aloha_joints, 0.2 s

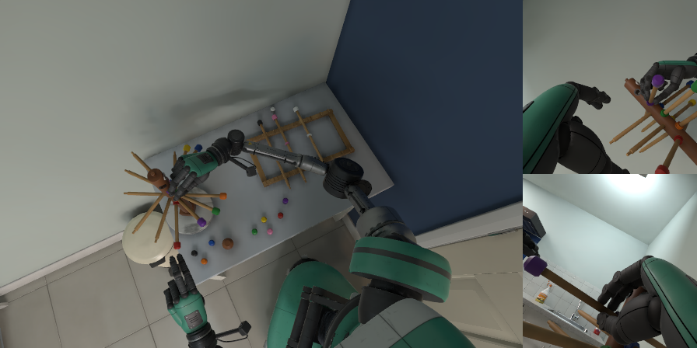R joints 44 47 -24 77 -23 57 90, 601 -212 299, 40 85 -34, 15 30 94, 7, tips 15 35 124, 24 57 125, 6 57 125, -10 41 61, -20 38 55. L joints 31 35 -42 121 -19 -8 51, 516 -38 269, 71 -60 -37, -17 37 -92, 96, tips 15 12 123, 23 -106 124, 6 -106 125, -10 -40 66, -22 -39 60. Torso joints 228. Base. Camera 309 -76 1079, 12 -32 -94, -94 -33 -1
[0.542, 0.616, -0.738, 2.104, -0.326, -0.141, 0.889, 1.00, 0.015, 0.012, 0.123, 0.023, -0.106, 0.124, 0.006, -0.106, 0.125, -0.010, -0.040, 0.066, -0.022, -0.039, 0.060, 0.763, 0.825, -0.418, 1.349, -0.401, 0.995, 1.573, 0.07, 0.015, 0.035, 0.124, 0.024, 0.057, 0.125, 0.006, 0.057, 0.125, -0.010, 0.041, 0.061, -0.020, 0.038, 0.055, 0.228, 0.000, 0.000, 0.000]

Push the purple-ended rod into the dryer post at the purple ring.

[0.542, 0.617, -0.738, 2.104, -0.326, -0.141, 0.889, 1.00, 0.015, 0.012, 0.123, 0.023, -0.106, 0.124, 0.005, -0.106, 0.125, -0.010, -0.040, 0.067, -0.021, -0.038, 0.060, 0.761, 0.827, -0.417, 1.353, -0.401, 0.992, 1.572, 0.00, 0.015, 0.037, 0.123, 0.023, 0.055, 0.124, 0.006, 0.056, 0.125, -0.010, 0.041, 0.061, -0.020, 0.038, 0.055, 0.228, 0.000, 0.000, 0.000]
